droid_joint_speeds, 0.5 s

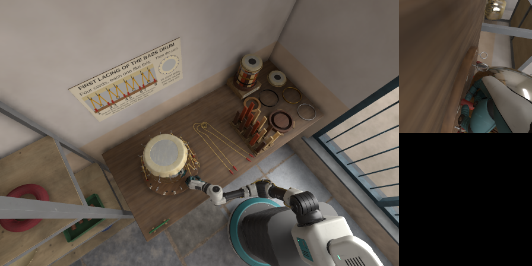R joints 9 22 89 -36 -50 -3, 504 -505 31, 6 -86 -50, 100 6 2, 0, tips 18 37 104, 19 59 108, 7 45 63, -10 43 56, -22 42 50. Torso joints 248. Base. Camera 559 -251 1405, -12 -36 -92, -97 25 3

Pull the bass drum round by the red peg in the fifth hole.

[-0.32, 0.37, 0.12, 0.23, 0.21, 0.18, 1.00, 0.000, 0.000, 0.000, 0.000, 0.000, 0.000, 0.000, 0.000, 0.000, 0.000, 0.000, 0.000, 0.000, 0.000, 0.000, 0.000, 0.000, 0.000, 0.000]
